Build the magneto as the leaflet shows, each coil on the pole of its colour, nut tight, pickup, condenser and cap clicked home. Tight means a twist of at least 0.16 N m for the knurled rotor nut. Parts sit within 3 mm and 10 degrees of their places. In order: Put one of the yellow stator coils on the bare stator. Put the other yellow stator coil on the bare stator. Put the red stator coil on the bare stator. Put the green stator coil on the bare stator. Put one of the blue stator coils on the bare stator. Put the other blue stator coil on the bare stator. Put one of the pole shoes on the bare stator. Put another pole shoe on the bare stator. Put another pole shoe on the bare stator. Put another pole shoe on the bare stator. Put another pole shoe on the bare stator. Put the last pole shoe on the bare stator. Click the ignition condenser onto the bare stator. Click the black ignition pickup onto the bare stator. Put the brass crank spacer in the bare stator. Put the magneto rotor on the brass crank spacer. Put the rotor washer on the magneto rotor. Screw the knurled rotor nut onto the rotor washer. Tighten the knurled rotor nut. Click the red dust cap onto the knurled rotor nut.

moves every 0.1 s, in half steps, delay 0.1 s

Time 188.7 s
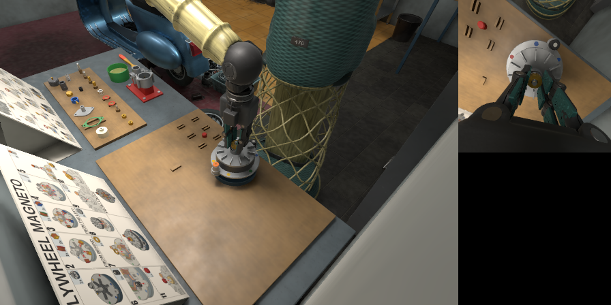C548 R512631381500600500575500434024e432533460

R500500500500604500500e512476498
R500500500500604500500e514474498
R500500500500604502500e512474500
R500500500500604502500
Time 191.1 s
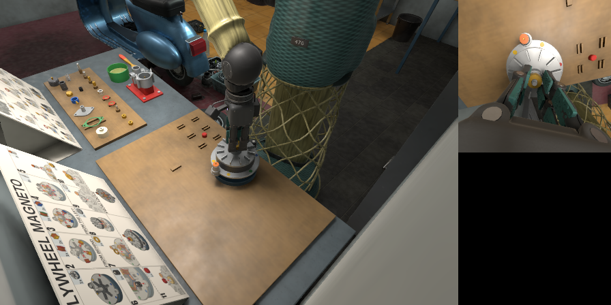C548 R512632381500600500481500598031e461496457

hold
hold
R502500500500492500500
R502500500500470500500
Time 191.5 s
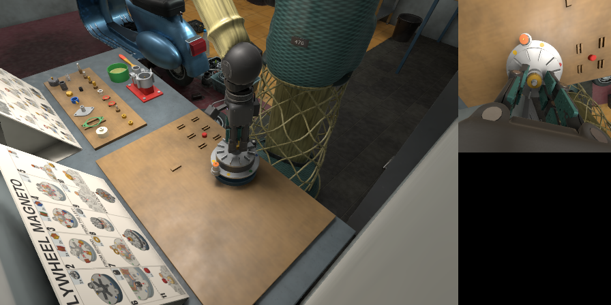C548 R512631381500600500479500598032e460497457

R500500500500442500500e472524502
R498500500500414502500e456538502
R500500500500396500500
R502502500500390500500e452550505
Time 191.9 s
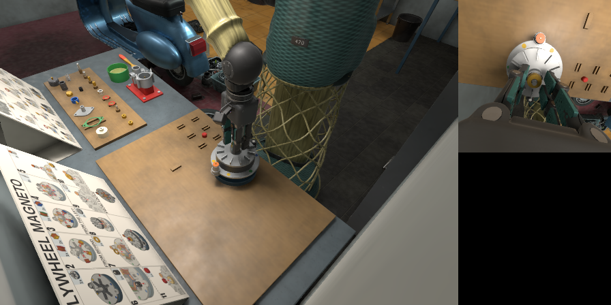C548 R512631381500600500427500569032e452504457

R502502500500390500500
R500500502500392500500e460546504
R500500502500392500500e462544503
R500500500500394500500e468542503
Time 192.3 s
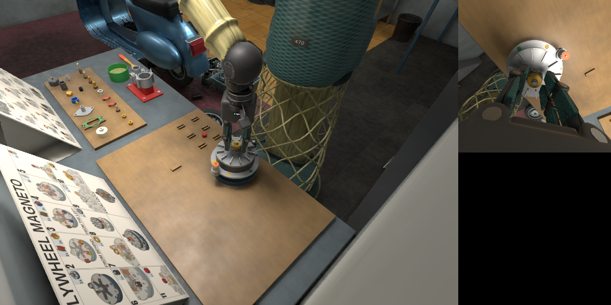C548 R512631381500600500400500493032e443514459

R502500500500396500500e474538502
R502500500500396500500e476536501
R500500500500396500500e478534501
R500502500500396500500e480534501
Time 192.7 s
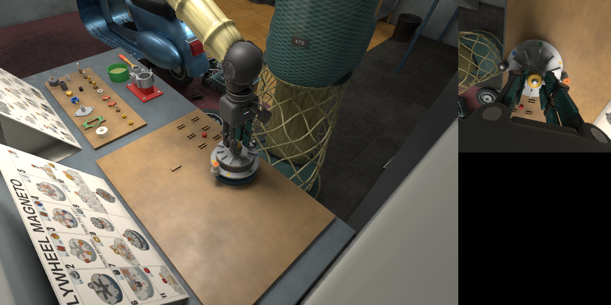C548 R512631381500600500435500424032e438522459

R502500500500396500500e482532501
R502500502500396500500e484532500
R502500500500396500500
R500502500500396500500e486528500
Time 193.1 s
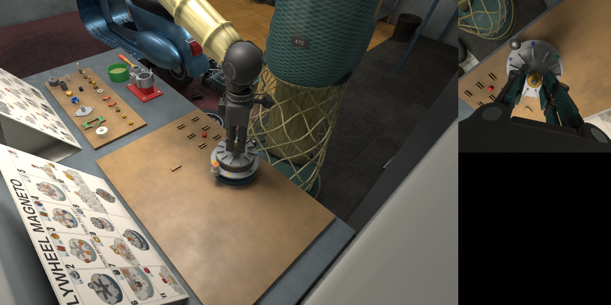C548 R512631381500600501508500400032e434528459

R500500500500398500500e484530502
R500500502500398500500
R502500500500396500500e488524502
R502500500500396500500
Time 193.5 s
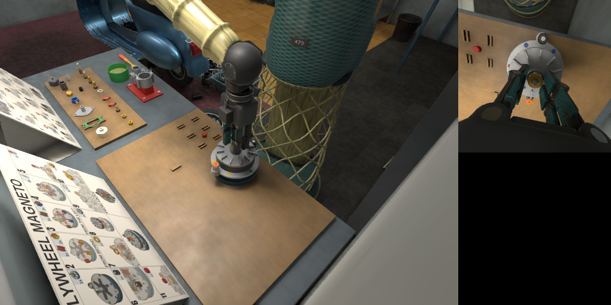C548 R512631381500600500576500435032e431534460

R500500500500396500500e488526502
R500500500500396500500
R502500502500396500500e488526502
R502500500500396500500
